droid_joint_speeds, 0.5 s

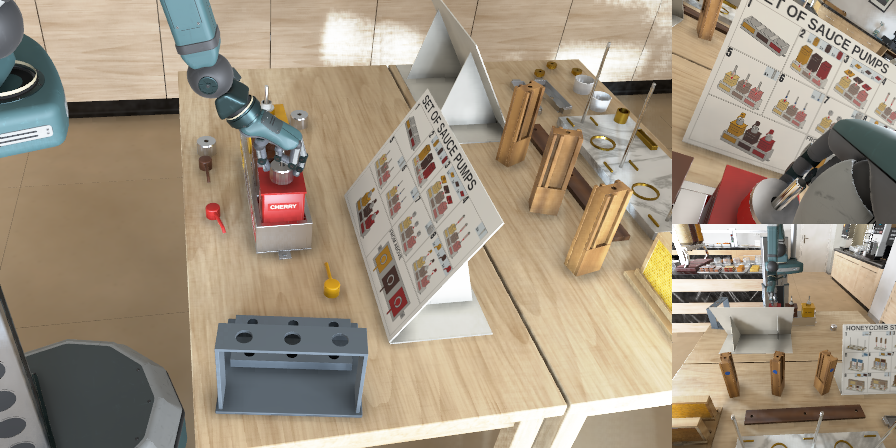R joints 26 34 132 -24 16, 490 -186 967, 11 13 -98, 77 -63 0, 27, tips 16 18 124, 15 74 125, 7 45 63. Torso joints 759. Base. Camera 23 -1144 1723, 41 65 -64, 88 -48 7

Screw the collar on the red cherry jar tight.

[0.00, 0.00, 0.00, 0.00, 0.00, 0.64, 0.000, -0.007, 0.000, -0.001, 0.012, 0.000, 0.000, -0.002, 0.020, 0.000, 0.000, 0.000, 0.000]
